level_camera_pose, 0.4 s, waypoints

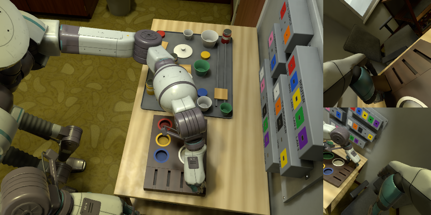R -135 739 146, 0 100 0, 99 0 -12, 119, tips 21 -14 152, 30 130 154, 6 130 155. L 133 983 326, 34 94 4, 5 -7 100, 35, tips 22 -20 153, 22 -94 155, 8 -56 78. Base. Camera 1060, 0 84 54, 100 1 0
R466685287500600500599500488119t500500500i500500500m500500500 L533746332534594504505493600035t500500500i500500500m500500500 B500500500

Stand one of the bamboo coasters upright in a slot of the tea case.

L531746332552585498508497600019t502480497i502519497m500500501
